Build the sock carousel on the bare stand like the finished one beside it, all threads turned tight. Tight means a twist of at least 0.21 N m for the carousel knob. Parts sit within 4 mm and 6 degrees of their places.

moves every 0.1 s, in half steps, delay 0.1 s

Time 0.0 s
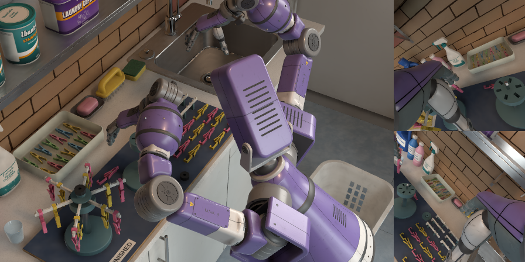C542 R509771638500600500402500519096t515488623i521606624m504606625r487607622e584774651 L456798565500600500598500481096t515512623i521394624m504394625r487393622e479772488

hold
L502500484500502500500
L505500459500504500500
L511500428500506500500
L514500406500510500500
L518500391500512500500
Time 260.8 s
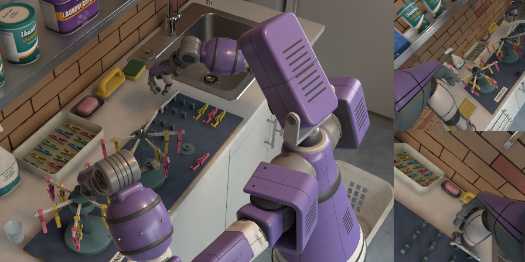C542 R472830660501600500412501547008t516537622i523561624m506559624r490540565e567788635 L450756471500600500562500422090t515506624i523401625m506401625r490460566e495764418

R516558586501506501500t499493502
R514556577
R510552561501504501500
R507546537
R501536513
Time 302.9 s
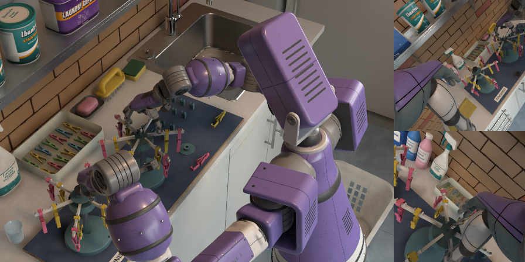C542 R464810597499600500406499535075t515502624i524592626m506592625r490540566e550785628 L450756471500600500562500422090t515506624i523401625m506401625r490460566e495764418

R573476582500506500500t500513500i500489500m500488500
R573490582499506499500t500512500i500489500m500488500
R572510584500506497500t500510500i500488500m500488500e593494536
R570528582501506499500t500509500i500488500m500488500e598498529
R568546576500506500500t500509500i500488500m500489500e598504521
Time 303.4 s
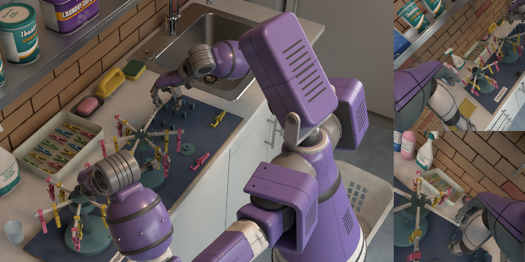C542 R481807616500600500408500539042t515519624i524576626m506575625r490540566e569783637 L450756471500600500562500422090t515506624i523401625m506401625r490460566e495764418

R564554572500506500500t500508500i500494500m501495500e596504512
R564562572499506499500t500503500i500496500m501496500
R562562573500506500500t500503500i500498500
R563564575500506500500t500505499i500495499m500496499r500500499
R562560573500506500500t500501500i500499500m500499500r500501500
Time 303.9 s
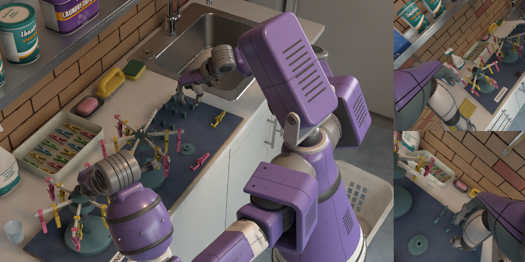C542 R498821635500600500410500544023t515528624i524565626m507565625r490540566e594784640 L450756471500600500562500422090t515506624i523401625m506401625r490460566e495764418

R564560572500506500500r500500501
R562560570501506499500t500499500r500500501
R564562572501506499500
R562562570500506500500
R557560565
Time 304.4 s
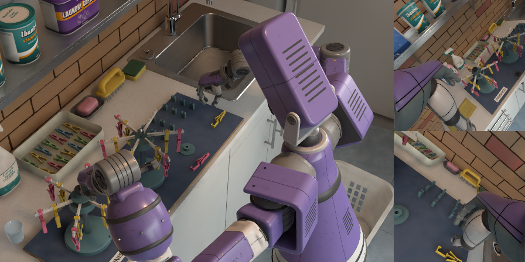C542 R516839656500600500413500549020t515530624i524564626m507564625r490540566e612779637 L450756471500600500562500422090t515506624i523401625m506401625r490460566e495764418

R550558557500504500500
R530550535
R511540515
R501524501
hold
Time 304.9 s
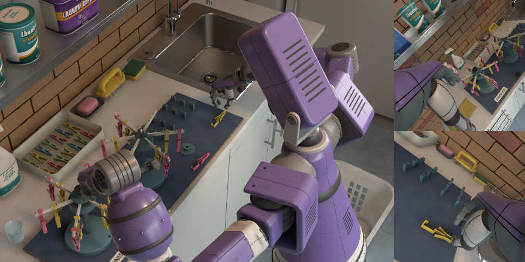C542 R524852666500600500414500551019t515530624i524564626m507564625r490540566e614780637 L450756471500600500562500422090t515506624i523401625m506401625r490460566e495764418

hold
hold
R500520500
R500540500
R499548499
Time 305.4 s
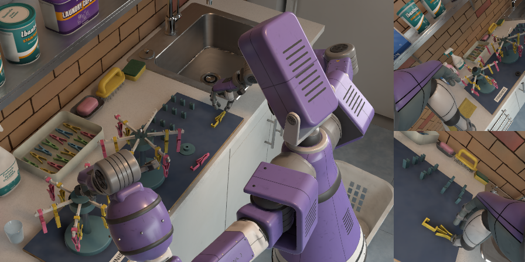C542 R525855666500600500414500551019t515530624i524564626m507564625r490540566e614780637 L450756471500600500562500422090t515506624i523401625m506401625r490460566e495764418

R499536501
R500522500
hold
hold
hold
hold
